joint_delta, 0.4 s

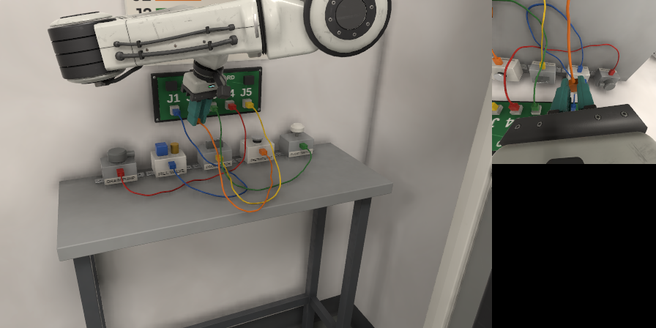R joints -69 81 92 119 -62 -86 -70, 764 89 1050, 32 13 -94, -34 94 1, 17. Torso joints 533. Base. Camera -176 353 1371, 84 -36 -42, -38 -92 2

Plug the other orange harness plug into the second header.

R585496491363470580706483 B500500500
